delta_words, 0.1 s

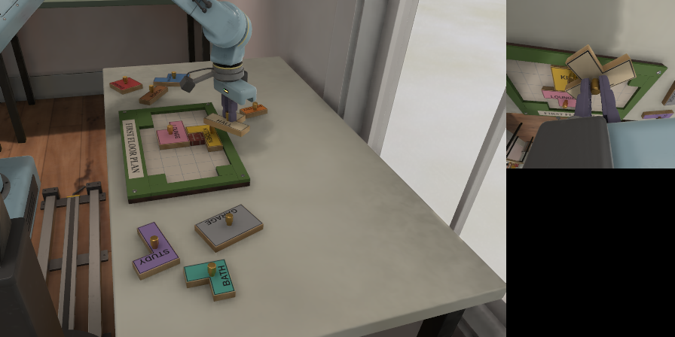R -38 445 868, 1 100 0, 61 -1 -79, 12. Base. Camera 537, 2 57 82, 100 -4 0

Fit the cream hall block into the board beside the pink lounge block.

R left 44 away 24 cw 10 tipleft 1 close 11
